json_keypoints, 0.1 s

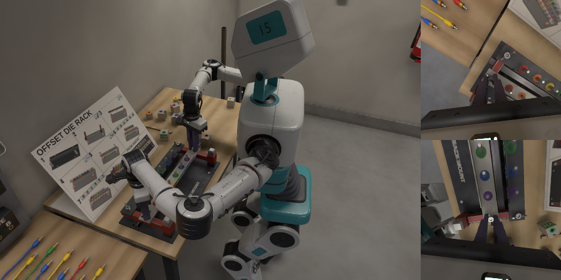R 357 -49 79, 0 1 -100, 89 -45 0, 15. L 425 335 79, 0 0 -100, 51 -86 0, 15. Base. Camera 28 982 1004, 18 -75 -63, -97 -23 -1
{"right": {"points": [356.4, -50.1, 199.2, 341.4, -41.5, 79.2, 372.3, -57.1, 79.2]}, "left": {"points": [424.7, 335.2, 199.2, 433.4, 320.0, 79.2, 415.7, 349.7, 79.1]}, "base": [0.0, 0.0, 0.000]}

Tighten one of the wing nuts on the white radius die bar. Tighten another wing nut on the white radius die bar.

{"right": {"points": [355.5, -51.2, 199.2, 347.8, -44.6, 79.2, 364.2, -56.5, 79.2]}, "left": {"points": [425.0, 335.0, 200.2, 429.1, 325.6, 80.2, 420.4, 343.6, 80.2]}, "base": [0.0, 0.0, -0.001]}
